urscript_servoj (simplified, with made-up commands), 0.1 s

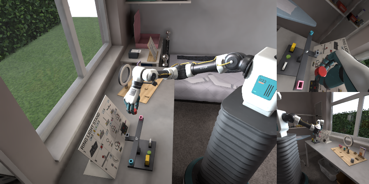R joints 20 58 96 69 -77 -15, 489 -479 270, 1 -1 -100, 94 35 1, 25, tips 18 29 125, 21 70 127, 2 68 127, -10 40 66, -21 39 59. Torso joints 451. Base. Camera 926 125 1002, -48 -61 -63, -76 64 -4
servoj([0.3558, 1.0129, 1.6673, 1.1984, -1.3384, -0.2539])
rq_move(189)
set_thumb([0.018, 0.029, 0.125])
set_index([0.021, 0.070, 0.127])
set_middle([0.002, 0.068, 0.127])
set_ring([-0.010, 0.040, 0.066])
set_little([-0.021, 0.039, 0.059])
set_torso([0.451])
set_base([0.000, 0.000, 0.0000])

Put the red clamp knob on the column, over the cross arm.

servoj([0.4840, 0.8530, 1.5806, 1.1483, -1.4678, -0.4419])
rq_move(228)
set_thumb([0.019, 0.055, 0.115])
set_index([0.021, 0.058, 0.124])
set_middle([0.003, 0.056, 0.123])
set_base([0.000, 0.000, 0.0001])
